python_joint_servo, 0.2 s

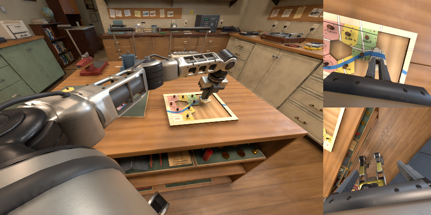R joints 152 40 -109 108 -40 99 -116, 306 -153 331, 0 0 -100, 0 -100 0, 110. L joints 86 16 -82 54 68 -91 -100, 619 163 63, 18 17 -97, 69 -73 0, 10. Torso joints 296. Base. Head 38 41. Camera 106 52 397, 59 47 -66, 62 -78 0
right.servo_j([2.646, 0.701, -1.897, 1.878, -0.696, 1.736, -2.029])
right.gripper.move(0.110)
left.servo_j([1.497, 0.283, -1.428, 0.946, 1.188, -1.586, -1.741])
left.gripper.move(0.010)
torso.move(0.296)
base.move(0.000, 0.000, 0.000)
head.move(0.669, 0.717)

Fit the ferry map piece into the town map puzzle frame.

left.servo_j([1.485, 0.285, -1.431, 0.948, 1.182, -1.576, -1.730])
left.gripper.move(0.000)
